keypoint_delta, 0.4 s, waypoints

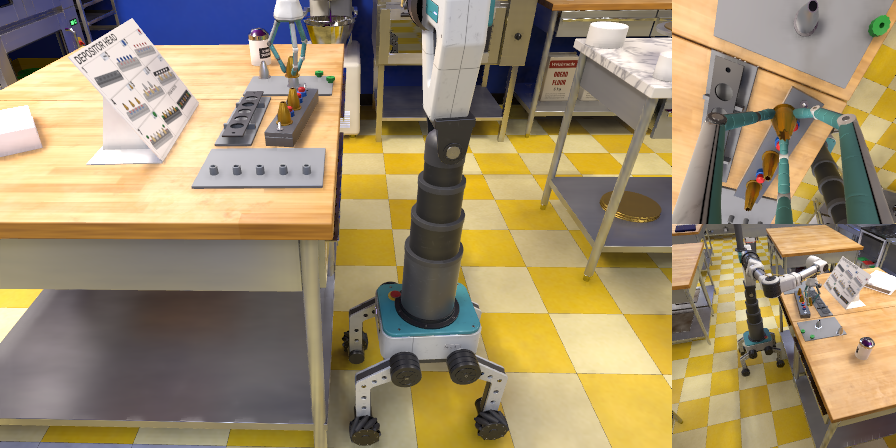R -143 427 1479, -1 100 0, 98 1 -20, 30, tips 0 -21 199, 19 11 199, -19 11 199. Base. Camera 1438, -1 56 83, 100 2 0

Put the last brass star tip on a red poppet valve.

R528520472518500497489499503t500511497i483490494m518490493 B500501500
